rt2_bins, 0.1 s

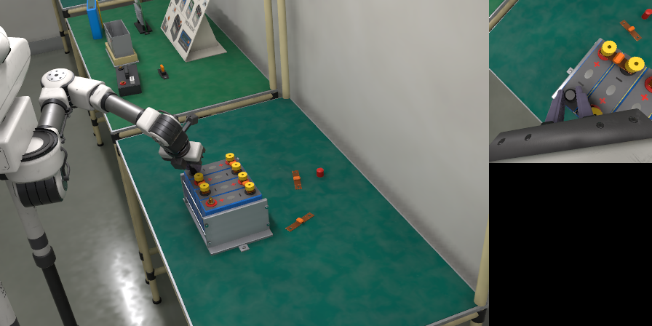R 567 263 150, 18 49 -85, 94 -35 0, 21. Base. Camera 739 -1216 1160, -2 82 -57, 100 -4 -8

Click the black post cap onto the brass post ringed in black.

0 128 128 128 128 128 128 172 128 128 128
